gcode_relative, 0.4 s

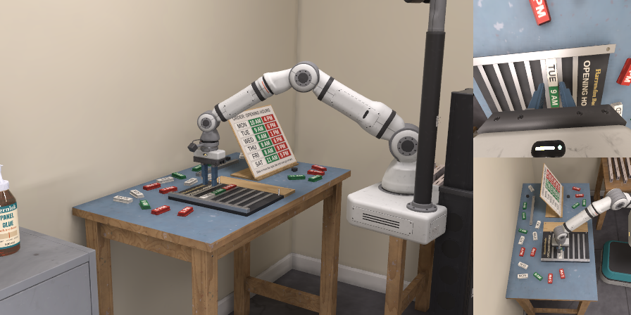R 648 332 72, 0 0 -100, 99 14 -1, 29. Base. Camera -816 1811 669, 65 -72 -24, -74 -67 0

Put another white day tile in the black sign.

G91 G1 X0.6 Y-0.1 Z11.5
